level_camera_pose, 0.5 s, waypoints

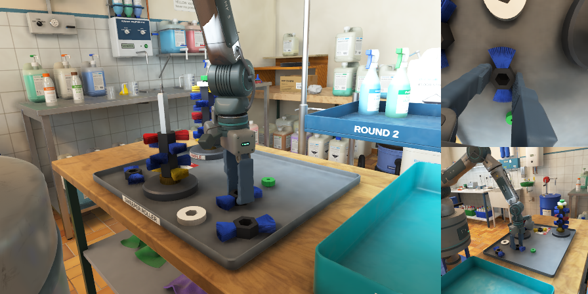R 22 281 615, 1 100 1, -35 0 94, 43. Camera 303, -1 28 96, 100 4 0
R506570404501600501465500594043

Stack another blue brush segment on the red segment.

R506547403500600501451499587033
